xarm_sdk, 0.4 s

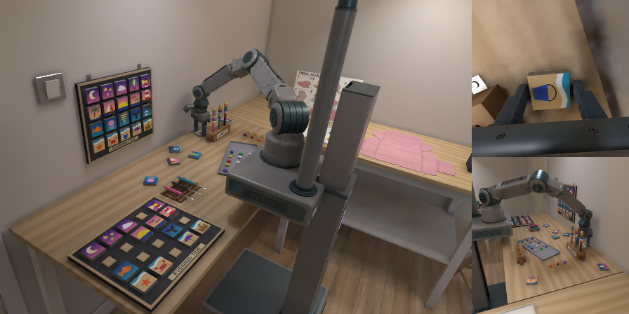R 622 -277 815, 0 0 -100, 95 -32 0, 58. Base. Camera -259 1006 1536, 40 -78 -48, -86 -50 9
arm.set_servo_cartesian([622.1, -277.3, 815.1, 179.8, 0.2, 71.5])
arm.set_gripper_position(451)
base.move(0.0, 0.0, 0.0)

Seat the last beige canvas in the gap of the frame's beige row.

arm.set_servo_cartesian([621.3, -277.0, 815.3, 179.8, 0.2, 71.5])
arm.set_gripper_position(335)
